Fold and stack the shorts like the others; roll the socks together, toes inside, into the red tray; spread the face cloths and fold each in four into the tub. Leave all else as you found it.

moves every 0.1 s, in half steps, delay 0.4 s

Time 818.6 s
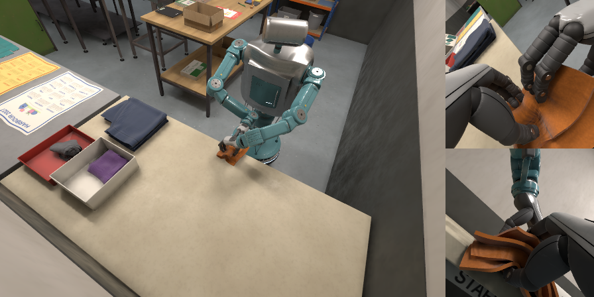C552 R531714427457553427473415454020t516533622i521567625m504570624e500683510 L523712415499600501587501450041t515481624i521426625m504424625e600670441

R502506504t501514495i499487496m500495499
R503506503m500495499
R503506503t501515495i499486496m500495499
hold
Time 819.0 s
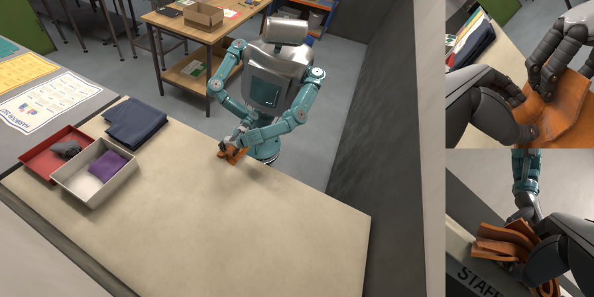C552 R531715427457553427473415454013t516537622i521566624m504566624e500684510 L523712415499600501587501450041t515481624i521426625m504425625e600670441

Rm500495498
R500502500t502516494i500485496m500494498
hold
hold
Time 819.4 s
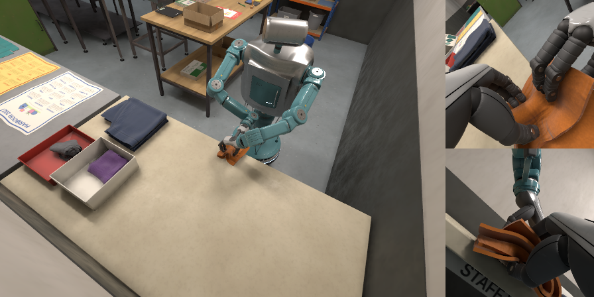C552 R532716428457553427473415454013t516538622i520565625m504565624e501685510 L523712415499600501587501450041t515481624i521426625m504425625e600670441

Ri500485495m500494498
hold
Rm500493498
Rt502517494
Ri499485495
hold
Ri499484495
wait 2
L501502499t500501500i500499500m500499500
Rt502518493 L501496499
L503480497500498500500t500507500i500493500m500493500
L502460494500496500500t500503500i500497500m500498500
L506444490499494499500t500508500i500492500m500493500
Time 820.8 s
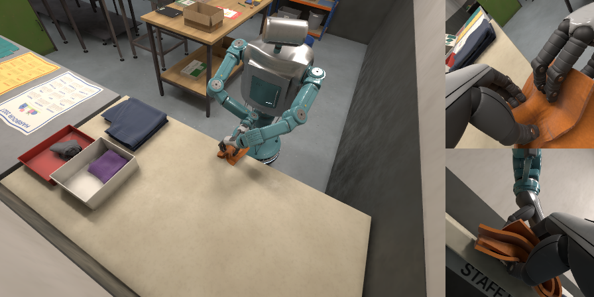C552 R532716428457553427473415454012t516537623i521565625m504564625e501685510 L523712415499600501587501450041t515481624i521426625m504425625e600670441

L512438487499492499500t500510500i500490500m500491500
R501496501501500499500 L519444485500484500500t500510500
R502486504505500497500 L527452484500476503500t500501500i501500500m500499500
R500468503507500495500 L543460485502472504500t500502500i500499500m500498500
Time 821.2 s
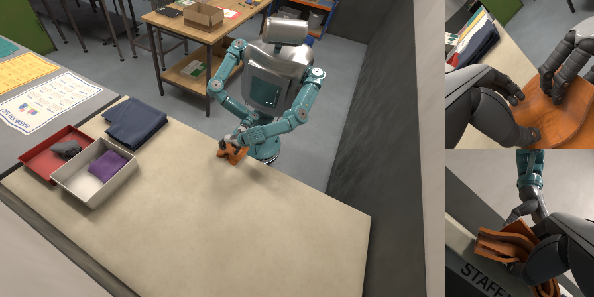C552 R532716428457553427473415454012t516538623i521565625m504564625e501685510 L524707414499600500587501452049t515485625i521421625m504421625e600669440

R499454501508500494500 L554466484503472505500m500499500
R492442503511502494500m501494498 L560470484502474504500e581508478
R483436507512504492500 L561472485502476504500t500501500
R475434510511506494500 L561472485502476504500
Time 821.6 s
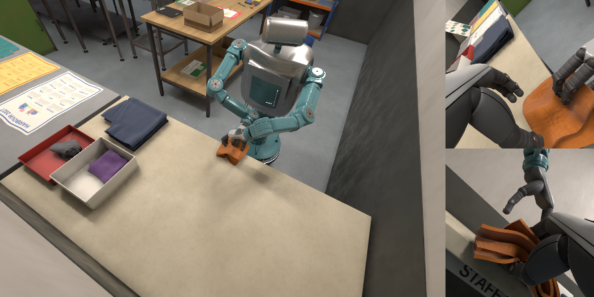C552 R532713429458556429472417451011t515538623i521564625m504563625e499683510 L530694411498600500594502466063t515492625i521414625m504414625e610666435

R472436510510506495500e472460507 L561472485502476504500t500501500
R467438510508506494500e472458510 L563474486502476504500t500499500m500501500
R464442511507506495500e468462515 L564474488502476504500i500501500
R458448511507504495500i500484495e467468519 L562476491500474506500t500496500i500503500m500502500
